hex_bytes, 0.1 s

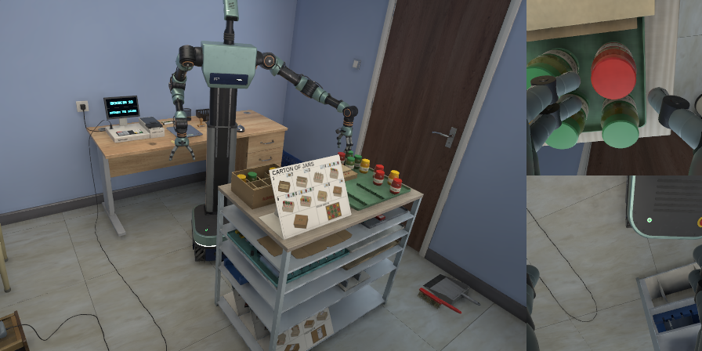R -446 949 2069, 1 100 0, 95 -1 30, 126, tips 0 -75 146, 12 74 147, -12 74 147. L 571 772 2022, 0 100 0, -43 0 90, 57, tips 0 38 145, 12 -36 146, -12 -36 147. Base. Camera 1751, 4 45 89, 100 -9 0

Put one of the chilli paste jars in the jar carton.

8008008008008008000008008008008008008008008008008008008008008008008A9800800800800800800800800800800800800
